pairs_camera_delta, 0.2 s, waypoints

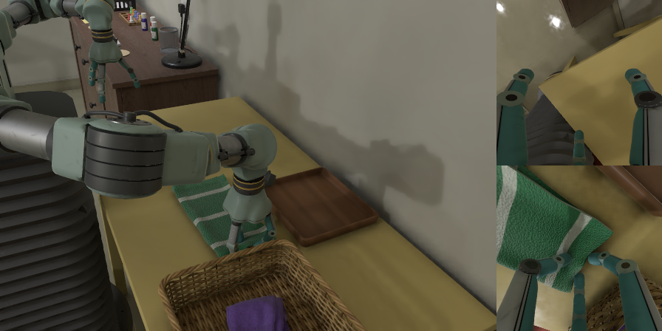R -5 165 893, -4 84 55, 49 49 -72, 32, tips 0 -24 146, 21 13 146, -21 12 146. L -427 -241 1329, -3 84 53, 88 -23 42, 142, tips 0 83 146, 71 -41 147, -71 -41 147. Base. Camera 634, 3 -84 -53

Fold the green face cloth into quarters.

R: position x=+1 y=+7 z=+1 rotation rx=-0.8 ry=+0.4 rz=+0.0 grip=-9 thumb thumb_x=+0 thumb_y=-4 thumb_z=+0 index index_x=-8 index_y=-6 index_z=+0 middle middle_x=+8 middle_y=-5 middle_z=+0 | L: position x=+1 y=+0 z=+0 rotation rx=+0.1 ry=-0.2 rz=+0.3 thumb thumb_x=+0 thumb_y=+0 thumb_z=+1 index index_x=+0 index_y=+0 index_z=+0 middle middle_x=+0 middle_y=+0 middle_z=+0 | base forward=+0 left=+0 turn_left=+0.0
